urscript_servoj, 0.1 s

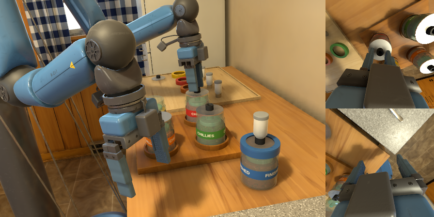R joints 36 -2 116 0 -106 0, 371 -431 125, 11 -8 -99, -60 -80 0, 94. L joints -30 23 86 0 -104 0, 520 -40 140, 7 -5 -100, -50 -86 0, 34. Torso joints 829. Base. Camera 416 -826 410, -1 92 -39, 99 -4 -10
servoj([0.6368, -0.0330, 2.0285, -0.0005, -1.8539, 0.0054]) # right
rq_move(0) # right
servoj([-0.5235, 0.4035, 1.5008, 0.0054, -1.8169, -0.0025]) # left
rq_move(164) # left
set_torso([0.829])
set_base([0.000, 0.000, 0.0000])

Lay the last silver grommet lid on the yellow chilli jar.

servoj([0.6355, -0.0346, 2.0315, -0.0010, -1.8546, 0.0064]) # right
servoj([-0.4893, 0.3387, 1.6338, 0.0043, -1.8318, 0.0154]) # left
set_base([0.000, 0.000, 0.0001])
